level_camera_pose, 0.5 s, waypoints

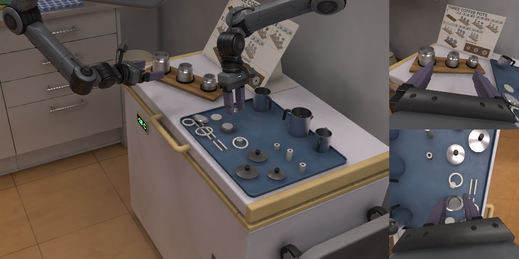R 153 836 1345, 12 97 -22, -71 -7 -70, 41. L -132 831 1584, 70 22 68, 70 0 -71, 94. Base. Camera 951, 2 57 82, 100 -3 0
R538709586512597478429493430041 L467708646570522568570500429094 B500500500

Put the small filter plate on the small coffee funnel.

R528703631505600492428498431034 L467708646570523568570500429094
